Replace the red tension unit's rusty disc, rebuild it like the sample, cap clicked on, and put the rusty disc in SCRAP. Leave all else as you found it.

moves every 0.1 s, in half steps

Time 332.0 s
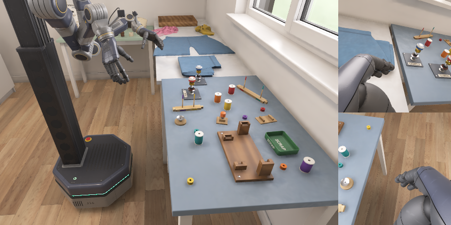C534 R458590461551583523491531405096t515488623i521606624m504606625r487607622l472604602e394589519 L475607583514561422402497480096t515512623i521394624m504394625r487393622l472396602e383606577

R498500499 L498498499
R498494499e500494500 L498492499
R498480499e500480500 L498480499e500480500
R498466499e500466500 L498466499e500466500
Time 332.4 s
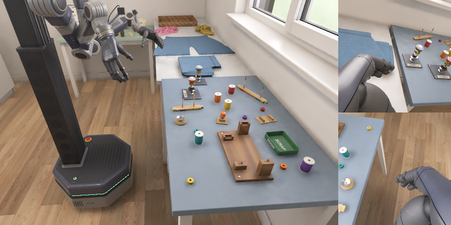C534 R459587461551583523491531405096t515488623i521606624m504606625r487607622l472604602e394588519 L475604583514561422402497480096t515512623i521394624m504394625r487393622l472396602e383604577

R496464498e500464500 L496462498e500462500
R496472498e498472499 L496472498e500472500
L499488497
hold
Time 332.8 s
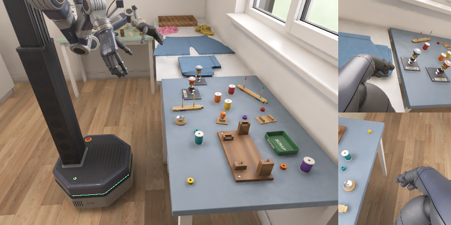C534 R458583461551583523491531405096t515488623i521606624m504606625r487607622l472604602e393582519 L475600583514561422402497480096t515512623i521394624m504394625r487393622l472396602e383598577

hold
hold
hold
B500499499
B503494495
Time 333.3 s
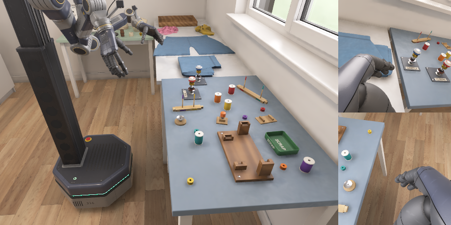C534 R458583461551583523491531405096t515488623i521606624m504606625r487607622l472604602e394582519 L475600582514561422402497480096t515512623i521394624m504394625r487393622l472396602e384598576

B507485488
B511475479
R504504488 B514465471
B517457464
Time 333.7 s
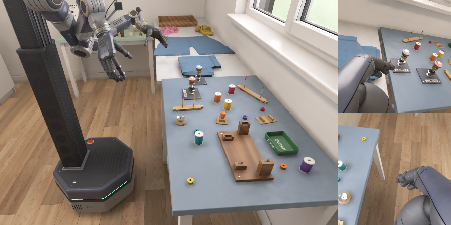C534 R459583446552583519486531406096t515488623i521606624m504606625r487607622l472604602e399582508 L483600567510560421401497486096t515512623i521394624m504394625r487393622l472396602e391598566

L498498495 B520450458
B522445454
B523442451
B523440449
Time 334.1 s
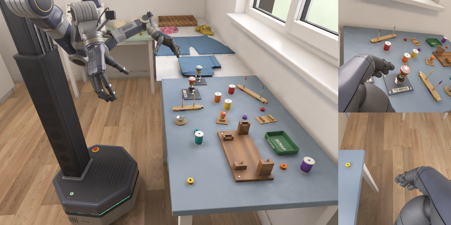C534 R458583410554583512473531409096t515488623i521606624m504606625r487607622l472604602e406582480 L498600526498561420400497500096t515512623i521394624m504394625r487393622l472396602e407598538

B523439449
B523440450
B522444452
B521449457
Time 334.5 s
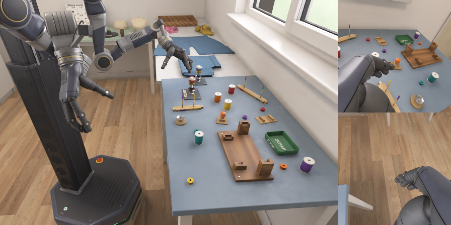C534 R451583371556583504459532414096t515488623i521606624m504606625r487607622l472604602e410582449 L508600480486561422401497515096t515512623i521394624m504394625r487393622l472396602e420598506

B518455462
B515463469
B512472476
B508481484
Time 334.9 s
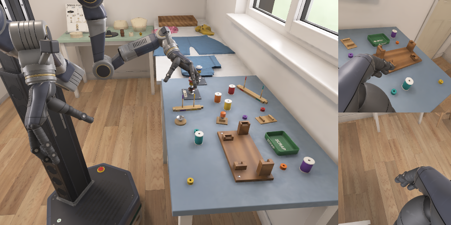C534 R443583346556583499451532419096t515488623i521606624m504606625r487607622l472604602e410582428 L510600449479561424403497525096t515512623i521394624m504394625r487393622l472396602e426598484

B504491492
hold
hold
hold
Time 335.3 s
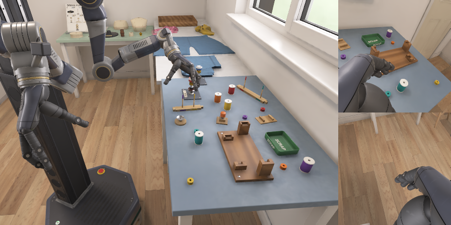C534 R441583344556583497450531419096t515488623i521606624m504606625r487607622l472604602e410582426 L511600446478561424403497526096t515512623i521394624m504394625r487393622l472396602e427598481

hold
hold
hold
hold
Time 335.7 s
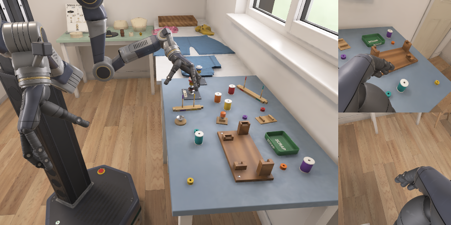C534 R442583344556583497450531419096t515488623i521606624m504606625r487607622l472604602e410582426 L511600446478561424404497526096t515512623i521394624m504394625r487393622l472396602e427598482

hold
hold
Lm500503500
Li498500500m500520498r500513502l500503502
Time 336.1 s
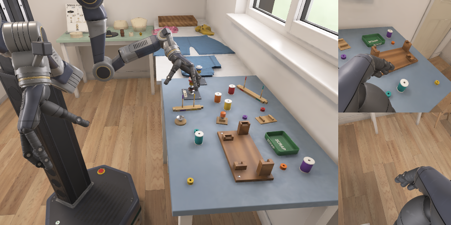C534 R442583344556583497450531419096t515488623i521606624m504606625r487607622l472604602e410582426 L511600446478561424404497526096t515512623i521394624m504394625r487393622l472396602e427598481

Li496500500m500547483r501546492l502524507
Li495500500m502555459r502561468l506556494
Lm503537455r502548450l507560465
Li498500500m502514469r502520459l504536454
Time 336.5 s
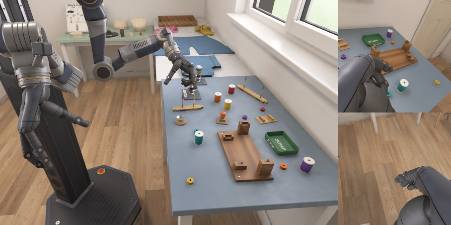C534 R442583344556583497450531419096t515488623i521606624m504606625r487607622l472604602e410582426 L511600446478561424403497526072t515512623i516396624m506454587r489457590l478453595e427598481

Ll501507468
Lm500501496l500499486
Lt500499500i500502500r500499495l501499495
L498496504500496500500t500490501i500510501m500500499
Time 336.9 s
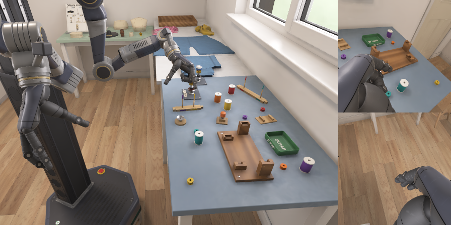C534 R442583344556583497450531419096t515488623i521606624m504606625r487607622l472604602e410582426 L511600446478561424403497526071t515512623i515396624m506457575r490460569l479461561e427598481

L499494511501488498500t500486501i500513501l500500499
L499496524503478499500t500486499i500515494
L499500538504472500500t500488493i500514487r500500499
L500504547505466498500t500487485i500513484
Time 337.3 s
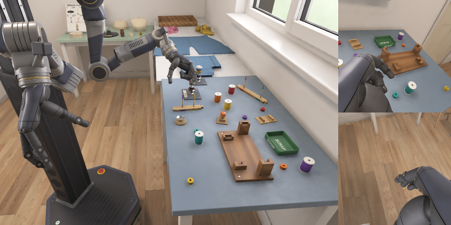C534 R442583344556583497450531419096t515488623i521606624m504606625r487607622l472604602e410582426 L512599451489562422401497512043t515494622i516416619m506457574r490460567l479461560e421598480

L500508552505464498500t501490485i500503493
L502508553503464499500t500496491i501503495
L502510553503464499500t499500498i500500499
L501510555504462500500t500495500i501506498m500500498r500500498l500500498
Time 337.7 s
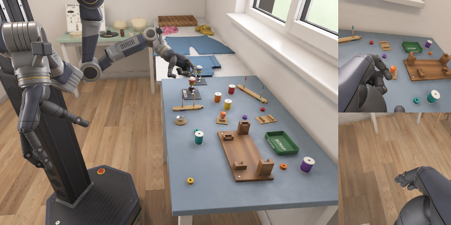C534 R441583344556583497450531419096t515488623i521606624m504606625r487607622l472604602e410582426 L513601463511564424401498484031t516485608i516422609m506457574r490460566l478461560e412597478

L501510555506462501500t500499499i500499500m499500500r500500499l501500500
L501510555506464501500t501494498i501505498m500500499r500500499l501500499
L501512555504464500500t501500498i500499499m500500501r500500501l500500501
L501512555504464500500t500501499
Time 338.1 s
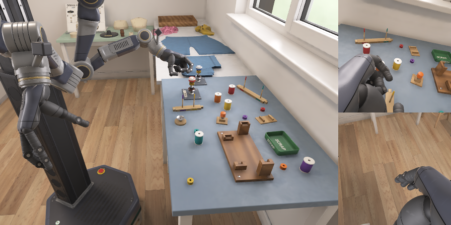C534 R442583344556583497450531419096t515488623i521606624m504606625r487607622l472604602e410582426 L515604475531567433410498457025t516481607i517426607m506457573r490460565l479461559e405595475

L501512555504462502500
L501510555504462502500
L502510553505464503500
L502510553505464503500
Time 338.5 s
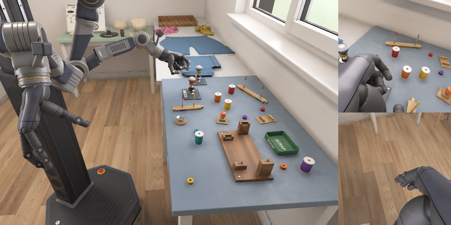C534 R442583344556583497450531419096t515488623i521606624m504606625r487607622l472604602e410582426 L516607488547570446426499433028t516483607i516424607m506457574r490460566l478461560e401593473

L501512555504462502500
L502512553504462502500
L502512553503464504500
L501514550503464504500
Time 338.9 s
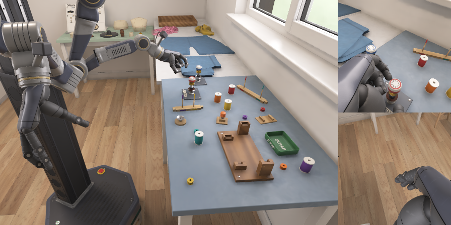C534 R442583344556583497450531419096t515488623i521606624m504606625r487607622l472604602e410582426 L517610500558572463447499415028t516483607i516424607m506457574r490460566l478461560e402593471

L501516546503466504500
L500514534503472504500
L500512522504480502500
L499506511502488501500
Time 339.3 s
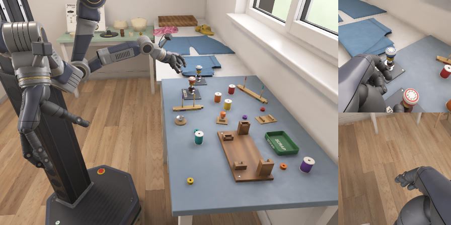C534 R442583344556583497450531419096t515488623i521606624m504606625r487607622l472604602e410582426 L518613509563574477466500406028t516483607i516424607m506457574r490460566l478461560e404594470

hold
hold
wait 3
L496498500
hold
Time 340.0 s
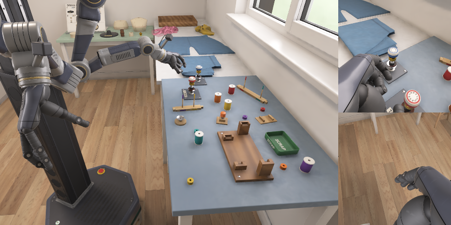C534 R442583344556583497450531419096t515488623i521606624m504606625r487607622l472604602e410582426 L518614509563574479468500405028t516483607i516424607m506457574r490460566l478461560e404594470

hold
L505508498t500499500i500501500
L513520496t500498500i500502500
L521532490t501495499i501505499m500500498r500500498l501500498
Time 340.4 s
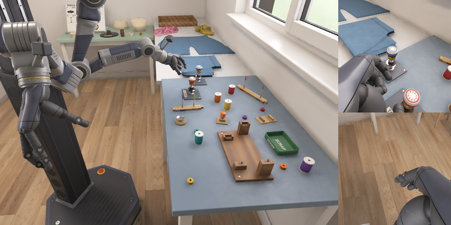C534 R441583344556583497450531419096t515488623i521606624m504606625r487607622l472604602e410582426 L520616509563574479468500405027t516482607i516424607m506457574r490460566l478461560e405594471

L526538489t500499500i500501500m501500500r500499500l501500500
L528538490m500500501r500500501
L525534490500498500500r500500501l500500501
L519526494
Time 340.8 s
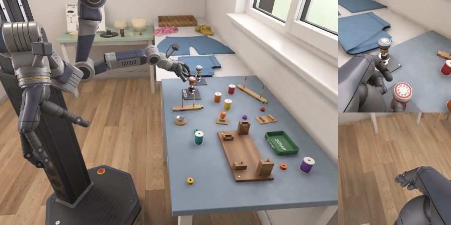C534 R442583344556583497450531419096t515488623i521606624m504606625r487607622l472604602e410582426 L526624506563574479468500405025t516481606i516426607m506457574r490460566l479461560e409596473

L513518496
L506508496
hold
hold
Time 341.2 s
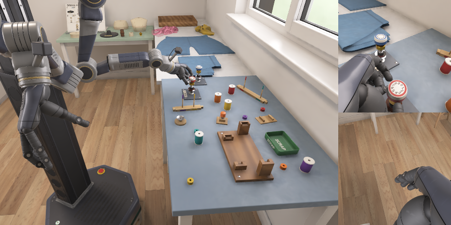C534 R441583344556583497450531419096t515488623i521606624m504606625r487607622l472604602e410582426 L528627506563574479469500405025t516481607i516426607m506457575r490460566l479461560e410596474

hold
Lt501495500i500505501
hold
Li501505500
Li501506500
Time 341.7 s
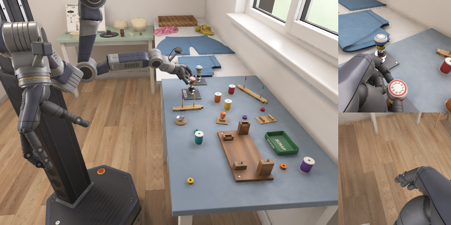C534 R442583344556583497450531419096t515488623i521606624m504606625r487607622l472604602e410582426 L528627506563574479469500405018t517476607i517431608m506457575r490460566l479461560e410596474

Lt501498500
Lt500499499i500504498m500500499
Lt501488495i502512493m500500497r500500497l500499498
Lt502479491i504519488l501500497
L498496499t502477490i504521487m500500497r500500497l501500497
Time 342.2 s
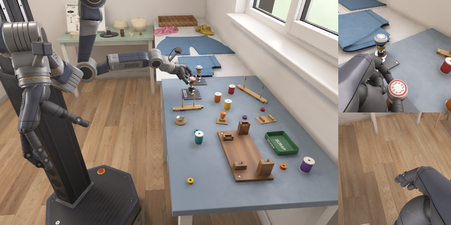C534 R442583344556583497450531419096t515488623i521606624m504606625r487607622l472604602e410582426 L528627506563575479469500405016t517476607i518432608m506456572r490460564l479461557e410596474

L500492500t503475489i505524487m500500497r500500497l501500498
L501486498i504524486m500500497r500500497l501500498
L503482499m500500497r500500497l500500498
L501480498t503475487m500500497r500500497l500500498
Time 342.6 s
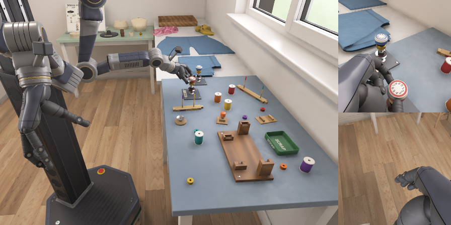C534 R442583344556583497450531419096t515488623i521606624m504606625r487607622l472604602e410582426 L528626506563575479469499405016t516476608i517433609m506456568r490460560l479461555e410596474

L503476499
L501480498m500500497r500499497l500499498
L501490498
L500492500
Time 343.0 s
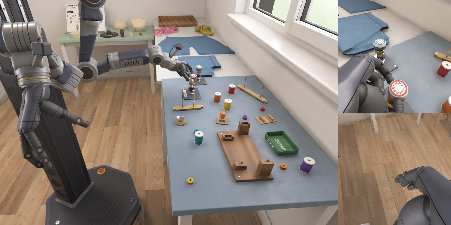C534 R442583344556583497450531419096t515488623i521606624m504606625r487607622l472604602e410582426 L529623505563574479469500405016t517476608i517433609m506456565r490459557l479460552e411596475

Lm500499498r499499499l500499499
L497496501
hold
Lr500498499l500499499
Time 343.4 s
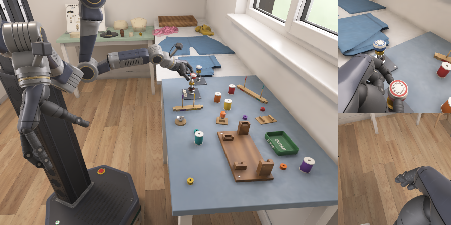C534 R441583344556583497450531419096t515488623i521606624m504606625r487607622l472604602e410582426 L529622506563574479469500405017t517476608i517433609m506455563r490458557l478459552e411596475

L494500504t502478489i505521488
L486500513501500503500t501481491i504518490
L472508528504500506500t501483491i503517491
L457524543503500511500t501484492i503515492
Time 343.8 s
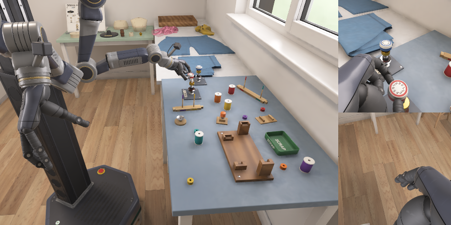C534 R442583344556583497450531419096t515488623i521606624m504606625r487607622l472604602e410582426 L525624510561577480469500405017t517476608i517433609m506455563r490457556l478458551e410596474

L447538554503500513500t501486493i503514493
L443550563504500513500
L446560558504500513500t500487494i502513494
L460564542505500512500
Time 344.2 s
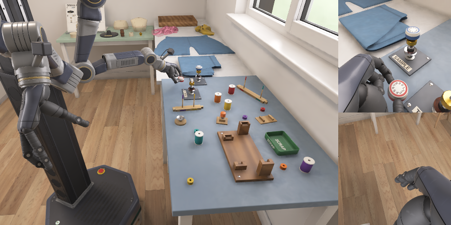C534 R441583344556583497450531419096t515488623i521606624m504606625r487607622l472604602e410582426 L513636522553583482469500405017t517476608i517433609m506455563r490457556l478458551e407595470

L476558526504500509500
L487544511504500506500t500488494i502512494
L494530504
L498522499
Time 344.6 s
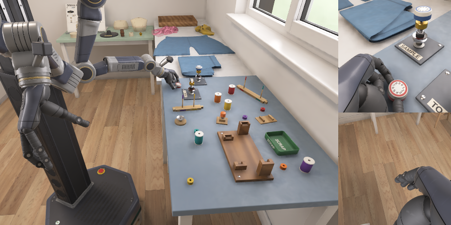C534 R442583344556583497450531419096t515488623i521606624m504606625r487607622l472604602e410582426 L511646525549586484468500405017t517476607i517433609m506455563r490457556l478458551e408595470

L498512499
L498504499
hold
hold
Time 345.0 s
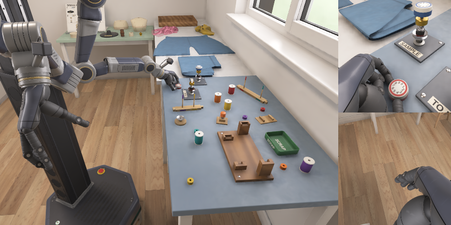C534 R442583344556583497450531419096t515488623i521606624m504606625r487607622l472604602e410582426 L511647525549586484468500405016t517475607i517433608m506455563r490457556l478458551e408595470

hold
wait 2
L499496502
hold
hold
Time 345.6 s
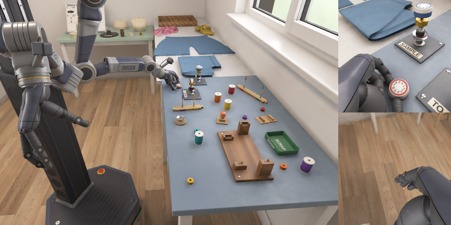C534 R442583344556583497450531419096t515488623i521606624m504606625r487607622l472604602e410582426 L511647525549586484468500405016t517475607i517433608m506455563r490457556l478458551e408595471

hold
Lt500495498i501506497
L498500499500498500500t500500499i500501500
Lt500502500i500499500
L497496501t500503500i500497500
L495482502
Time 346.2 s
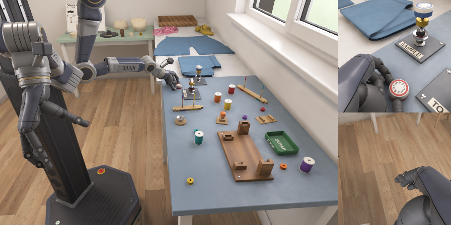C534 R442583344556583497450531419096t515488623i521606624m504606625r487607622l472604602e410582426 L511646525549586484469500405018t517477607i517431608m506455563r490457556l478458551e408595470

L490470502t500501500i500498500m500500502r500501501l500501501
L488466501501504503500t500499500m500501506r500501502
L490464502502508505500i500500499m500500506r500502506l500501504
L496462498503516511500m500500506r500501504l501503505
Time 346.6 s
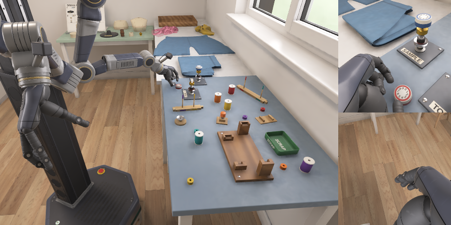C534 R442583344556583497450531419096t515488623i521606624m504606625r487607622l472604602e410582426 L509640525547587484467500406019t517477607i517430608m506456568r490458559l478459553e407595470

L504462493506522514500m500500505r500501507l501502505
L514462485507528517500m500501504r500501505l501501504
L523464478511532519500r500501503
L530468473511532519500m500500501r500500502
